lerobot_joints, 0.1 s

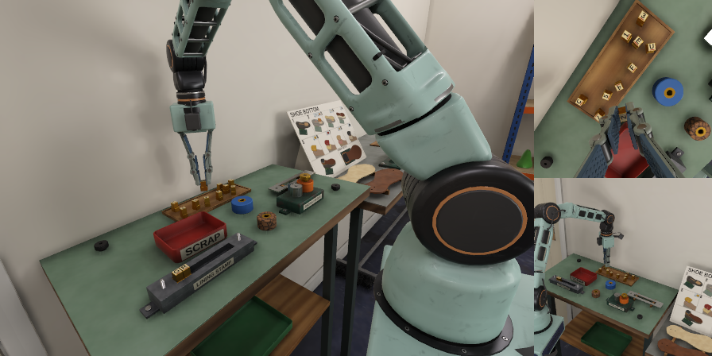R joints -8 33 -37 87 21 67 19, 541 -167 105, 1 -1 -100, -80 -61 0, 12. Torso joints 310. Base. Camera 92 330 343, 44 -82 -36, -89 -45 -5
{"j1.pos": -7.8, "j2.pos": 33.4, "j3.pos": -37.5, "j4.pos": 86.5, "j5.pos": 21.2, "j6.pos": 66.6, "j7.pos": 19.3, "grip.pos": 9, "t1.pos": 310.4, "forward.pos": 0.0, "left.pos": 0.0, "turn_left.pos": 0.0}

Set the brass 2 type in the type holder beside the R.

{"j1.pos": -18.4, "j2.pos": 26.8, "j3.pos": -42.4, "j4.pos": 96.2, "j5.pos": 19.3, "j6.pos": 64.5, "j7.pos": 36.0, "grip.pos": 0, "t1.pos": 310.4, "forward.pos": -0.1, "left.pos": 0.1, "turn_left.pos": 0.0}
